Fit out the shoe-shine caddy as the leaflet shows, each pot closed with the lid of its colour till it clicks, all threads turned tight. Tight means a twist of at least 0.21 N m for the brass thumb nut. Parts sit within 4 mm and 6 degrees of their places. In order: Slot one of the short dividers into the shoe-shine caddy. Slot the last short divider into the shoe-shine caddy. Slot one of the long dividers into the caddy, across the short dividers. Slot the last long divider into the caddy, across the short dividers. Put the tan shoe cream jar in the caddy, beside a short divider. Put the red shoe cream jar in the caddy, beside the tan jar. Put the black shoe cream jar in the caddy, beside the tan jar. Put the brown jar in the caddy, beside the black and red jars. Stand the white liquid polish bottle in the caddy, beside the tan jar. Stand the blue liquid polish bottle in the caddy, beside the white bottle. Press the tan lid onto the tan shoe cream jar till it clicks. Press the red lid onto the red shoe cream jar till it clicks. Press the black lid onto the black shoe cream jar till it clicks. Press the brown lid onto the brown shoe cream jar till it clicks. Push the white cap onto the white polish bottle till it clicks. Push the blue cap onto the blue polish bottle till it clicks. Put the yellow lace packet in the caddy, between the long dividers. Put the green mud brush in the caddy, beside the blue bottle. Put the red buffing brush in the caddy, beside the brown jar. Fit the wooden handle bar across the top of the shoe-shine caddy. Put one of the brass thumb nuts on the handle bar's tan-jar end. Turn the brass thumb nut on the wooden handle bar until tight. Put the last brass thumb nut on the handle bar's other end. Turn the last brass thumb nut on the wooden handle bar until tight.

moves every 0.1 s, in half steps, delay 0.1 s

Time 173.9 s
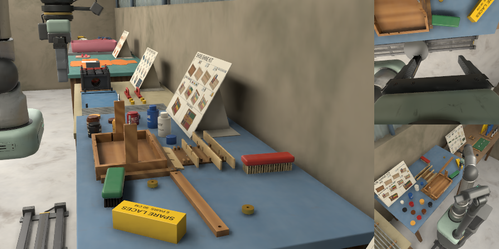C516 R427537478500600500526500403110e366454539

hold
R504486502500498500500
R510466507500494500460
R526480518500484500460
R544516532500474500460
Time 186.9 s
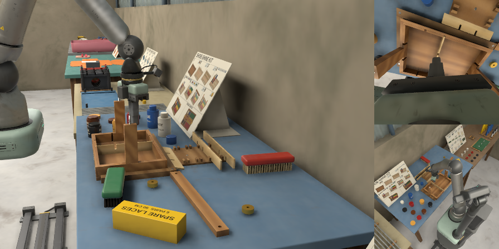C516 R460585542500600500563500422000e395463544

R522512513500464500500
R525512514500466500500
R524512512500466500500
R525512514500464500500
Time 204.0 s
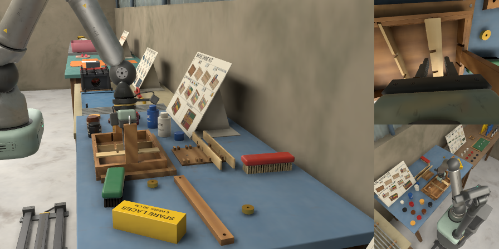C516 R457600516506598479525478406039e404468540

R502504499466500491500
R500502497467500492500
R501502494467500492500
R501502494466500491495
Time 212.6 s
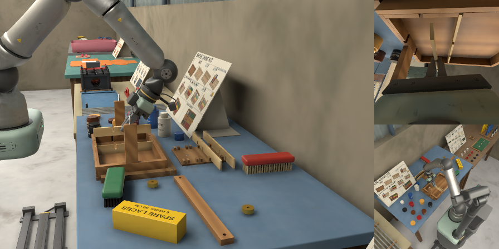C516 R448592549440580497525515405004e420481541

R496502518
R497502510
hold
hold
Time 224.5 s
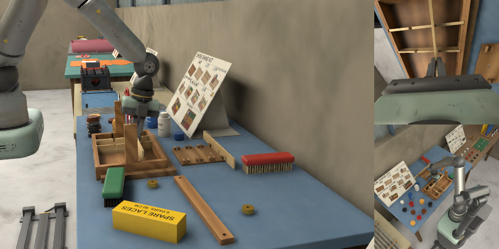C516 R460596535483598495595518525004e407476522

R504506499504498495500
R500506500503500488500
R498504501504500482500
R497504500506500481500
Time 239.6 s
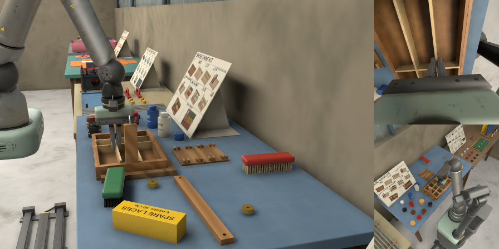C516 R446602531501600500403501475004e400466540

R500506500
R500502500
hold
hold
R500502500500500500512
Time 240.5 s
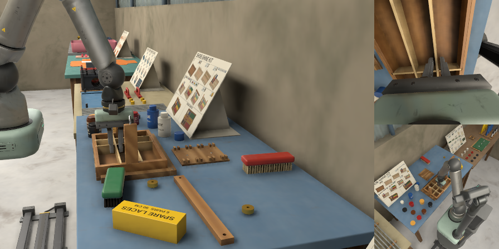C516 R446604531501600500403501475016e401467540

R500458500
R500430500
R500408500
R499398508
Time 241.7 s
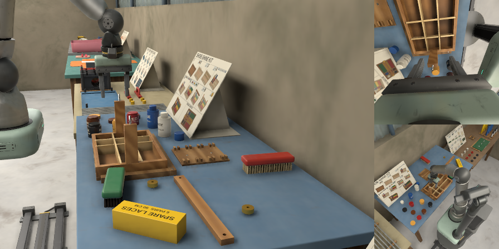C516 R442566562499600508403501475065e370454553

R485492611511500504500
R485498608510500503500
R486510605510500503500
R489534593510500503500
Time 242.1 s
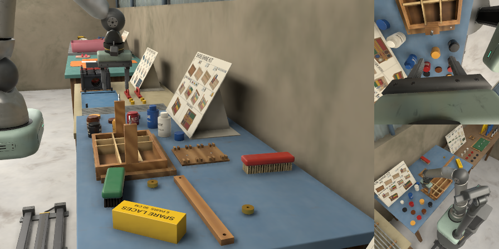C516 R438565586496599515403500475065e370454556

R492564570508500501500
R495588541e574522505
R497596517e580526501
R500584503
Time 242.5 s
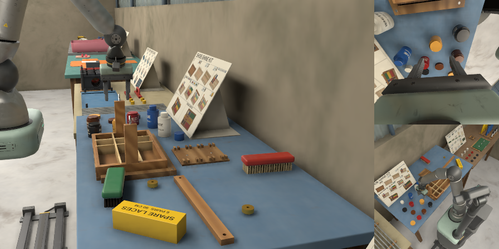C516 R437581599494598519403500475065e382457558

R500558500
R500536500
R500520500
R500508500
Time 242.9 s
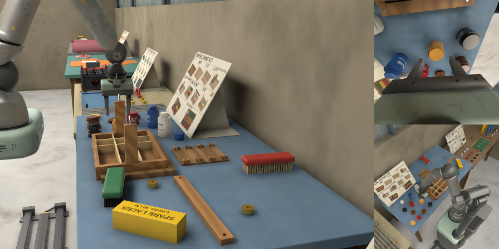C516 R437592600495598520403500475065e394462559

R499502498
hold
hold
hold
R500518500
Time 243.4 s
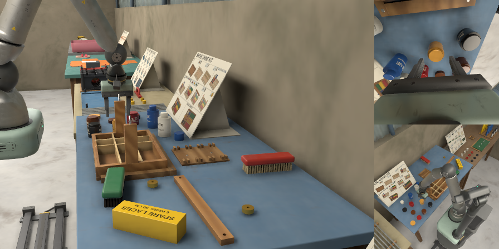C516 R437593599495598520403500475065e395462559

R500536500
R503534500
R500524500
R500516500
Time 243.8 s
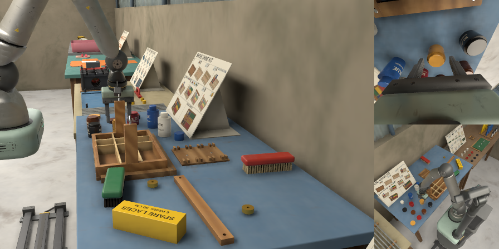C516 R437599599495598520403500475065e400465560

R500510500
hold
hold
hold
R500500500500500500460
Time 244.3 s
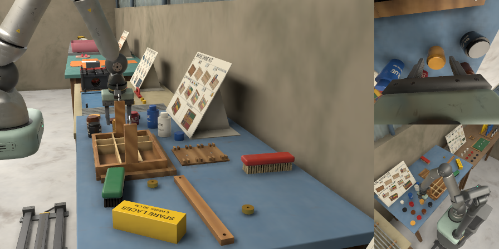C516 R437601599495598520403500475065e402466561

R500500500500500500460
R500500500500500500460
R500500500500500500490
R500486500500500500490
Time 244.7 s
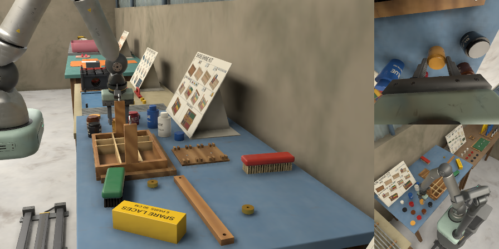C516 R437601599495598520403500475048e402466561

R500460500500500500490
R500432500
R500412500
R500400500
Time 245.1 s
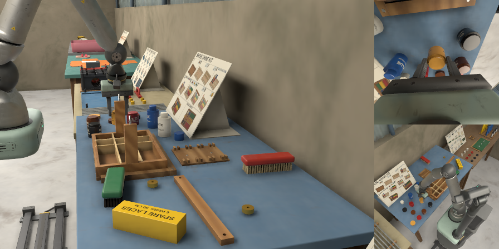C516 R437590599495598520403500475048e394462560

R500396500
R502396499
R502398496
R504402482
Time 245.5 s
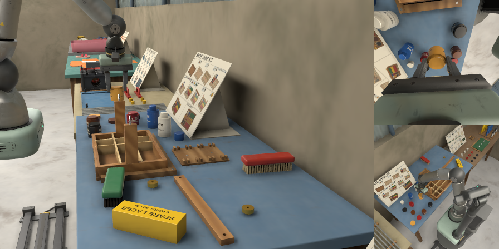C516 R437567599495598520403500475048e376455558

R508406467
R512416449
R516432431
R520444416
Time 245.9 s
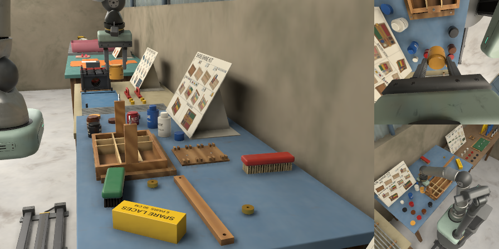C516 R439547590495598520403500475048e363453556

R522452409
R521468407
R521488405
R519520419
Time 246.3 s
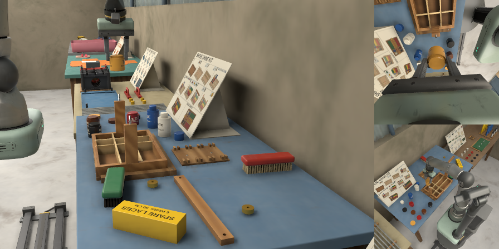C516 R443538570495598520403500475048e360452555

R514562448
R507592472500500500500
R502602489
R500602497
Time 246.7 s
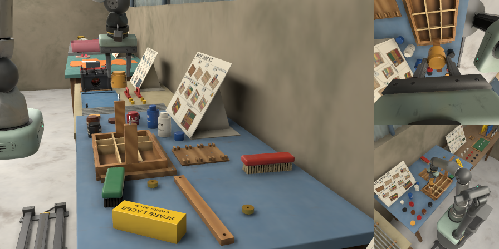C516 R446553559494598520403500475048e368453552

R500602503
R501600502e561518482
R500594500
R499576498
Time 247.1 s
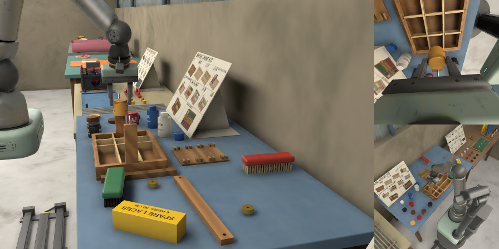C516 R446576560494598520403500475048e381456549

R498552501
R500530500
R500516500
R498508501
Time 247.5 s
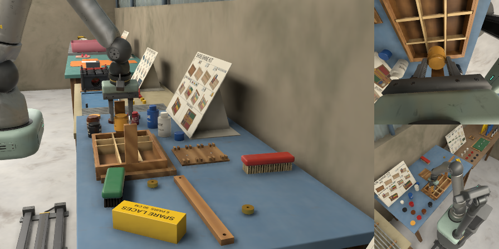C516 R446586559495598520403500475048e390460547

hold
hold
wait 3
R500514500
R501532502498500501500
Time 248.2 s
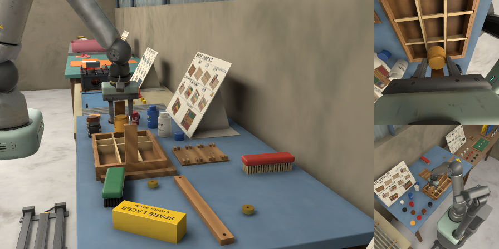C516 R446587560495598520403500475048e391460547

R501538502
R500534500
R499530498
R500524500
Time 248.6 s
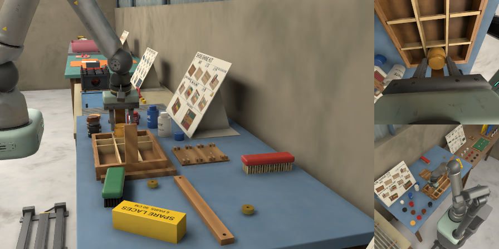C516 R446595560494598519403499475048e397463546

R500516500
R500508500
hold
hold
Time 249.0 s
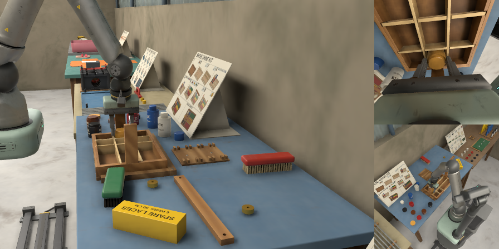C516 R446598560494598519403499475048e400465546

R500500500499500498510
R500500500500500500505
hold
R500500500500500500500
R500496500
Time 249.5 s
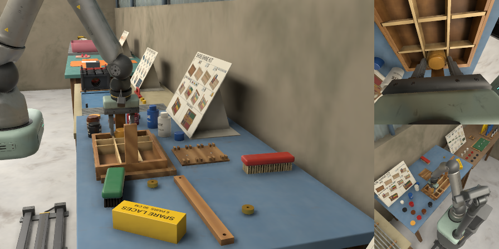C516 R446598560494598519403499475053e400465546

R500476500
R500450500
R500422500
R500406500
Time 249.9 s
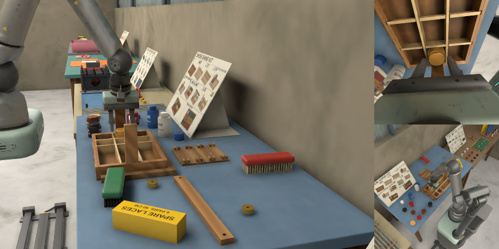C516 R446593560495598519403500475053e395462547

R501400502
R500402507500500500512
R500412527497500500500
R500430550496502501500
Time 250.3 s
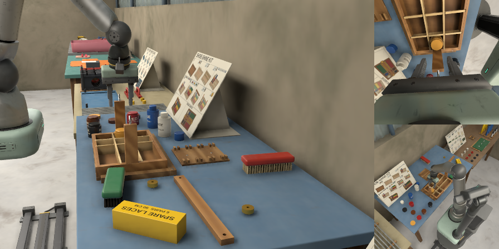C516 R446571560495598519403500475058e379456550

R502472573494504499500
R503512588493506498500
R502536593492506499500
R502542590492504499500
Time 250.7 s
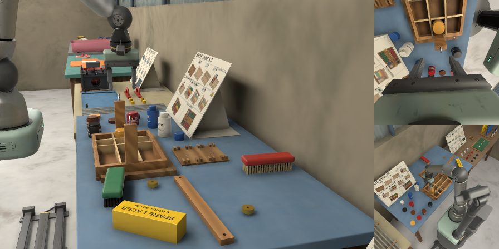C516 R446564575497599515403500478065e375455554

R501544589493504498500
R499544590493506498500
R501544589493506498500
R502544590493504498500
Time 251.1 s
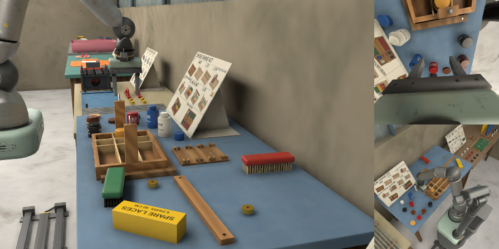C516 R446574595498600508402500482065e384458561

R501544589493504498500e549526546
R501542589493506498500
R502542580494506499500
R500544570494504499500
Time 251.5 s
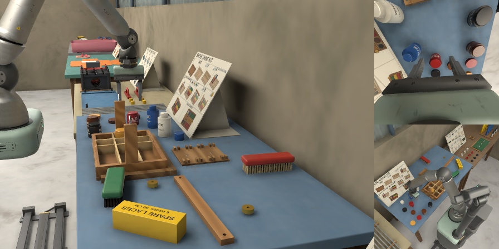C516 R447583615500600503401500486065e395464572

R499538543
R500530517
R502520503
R500512500500500500500
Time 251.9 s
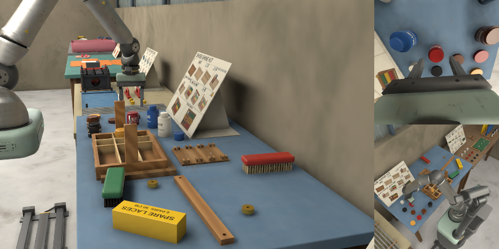C516 R447592626500600500401500487065e400469581

hold
hold
R500500500
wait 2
R500518500
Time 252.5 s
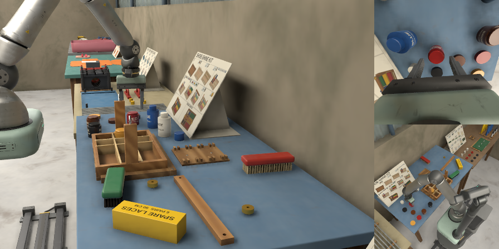C516 R447593626500600500401500487065e401470581

R500536500
R500534500
R500524500
R500516500
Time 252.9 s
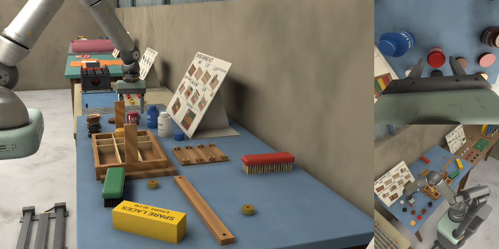C516 R446599626500600500401500487065e404473583

R500510500
R500504500
hold
hold
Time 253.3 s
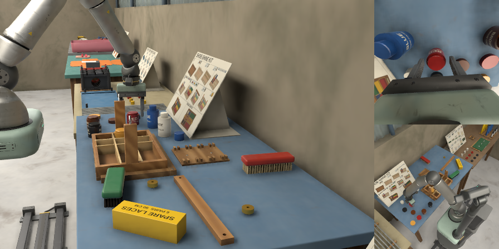C516 R446601626500600500401500487065e405474584

hold
R500500500500500500460
R500500500500500500460
R500500500500500500460
R500500500500500500490
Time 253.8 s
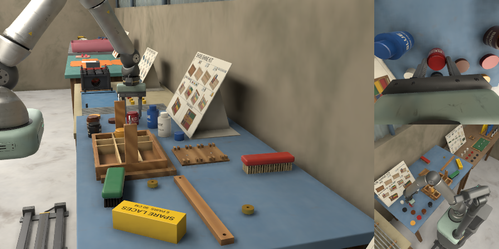C516 R447601626500600500401500487048e405474584

R500484500500500500490
R500458500500500500490
R500428500
R500404500
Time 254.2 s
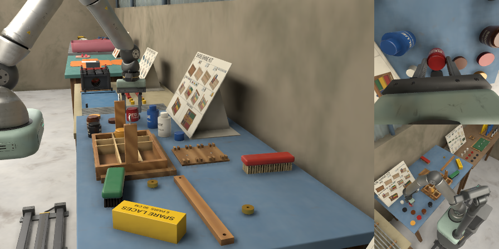C516 R446595626500600500401500487048e403472583

R496394495e450460460
R490394487500502500500e446462458
R482398476500506500500
R471404464498508501500
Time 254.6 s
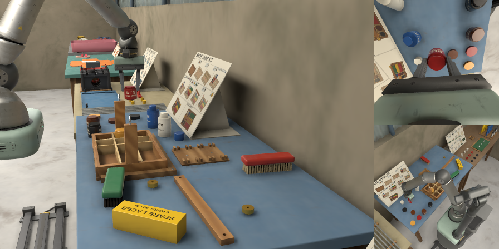C516 R445572624501600500401501489048e391463575

R463416453498510501500
R458430444500512500500
R461446447500512500500
R470464463498508501500
